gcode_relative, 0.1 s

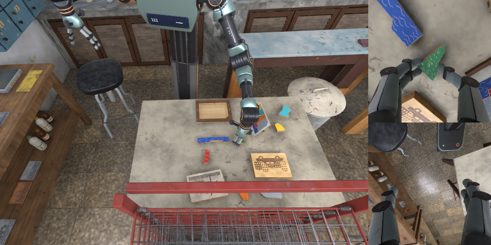R 368 -364 425, 0 0 -100, 0 100 0, 126, tips 0 -75 146, 12 74 147, -12 74 147. L 478 497 24, 0 0 -100, -92 38 0, 31, tips 0 25 145, 12 -24 147, -12 -23 146. Base. Camera 1044 387 968, -53 -20 -83, -29 96 -5

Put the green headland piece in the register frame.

T2 G91 G1 X0.0 Y0.0 Z0.0 A0.0 B0.0 C0.0 S15.4
T2 M100 (thumb) 0.0 -3.3 -0.9
T2 M100 (index) 0.0 1.8 -0.4
T2 M100 (middle) 0.0 2.2 -0.8
